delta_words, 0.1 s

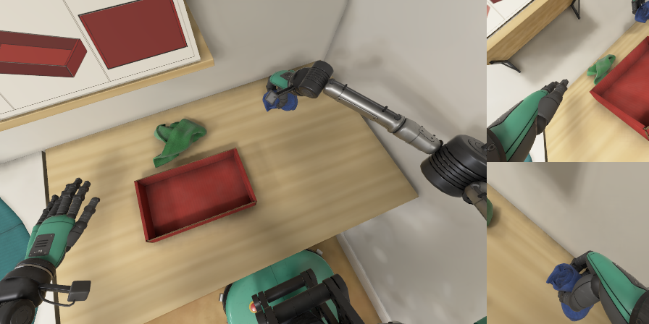R 105 594 457, 0 100 3, -44 -2 90, 24, tips 15 27 124, 21 66 125, 4 66 125, -13 61 122, -28 63 109. L -362 554 65, -3 96 28, 12 28 -95, 30, tips 56 -104 74, 26 -143 97, 4 -153 102, -17 -142 101, -39 -121 88. Base. Camera 676, 0 93 38, 100 0 0

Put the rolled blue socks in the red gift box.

R left 19 up 18 near 21 ccw 8 tipleft 1 close 1t500500500i500500500m500500500r500499500l500500500 L right 0 open 1t500500500i500500500m500500500r499497496l499498497 B500500500
